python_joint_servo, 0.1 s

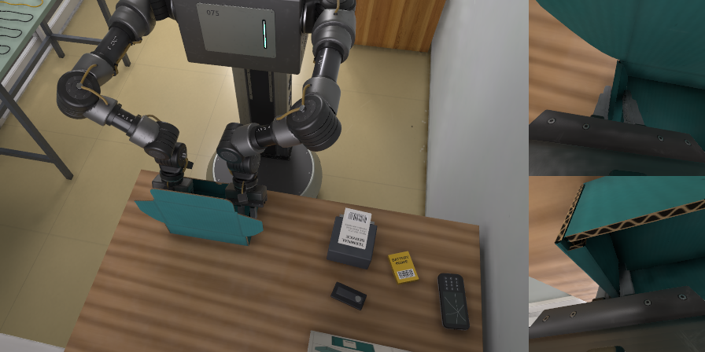R joints 89 16 -122 106 -57 -38 -3, 547 -138 29, 48 0 -88, 0 100 0, 9. L joints 93 4 -122 102 -70 -33 8, 550 97 55, 50 11 -86, -1 -99 -13, 21. Torso joints 705. Base. Camera 1083 312 1239, -50 -14 -85, -20 98 -5
right.servo_j([1.561, 0.281, -2.129, 1.854, -1.003, -0.658, -0.050])
right.gripper.move(0.009)
left.servo_j([1.617, 0.064, -2.122, 1.782, -1.224, -0.569, 0.135])
left.gripper.move(0.021)
torso.move(0.705)
base.move(0.000, 0.000, 0.000)

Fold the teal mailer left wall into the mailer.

right.servo_j([1.551, 0.276, -2.138, 1.852, -1.002, -0.692, -0.041])
right.gripper.move(0.007)
left.servo_j([1.611, 0.092, -2.116, 1.793, -1.197, -0.585, 0.125])
left.gripper.move(0.000)
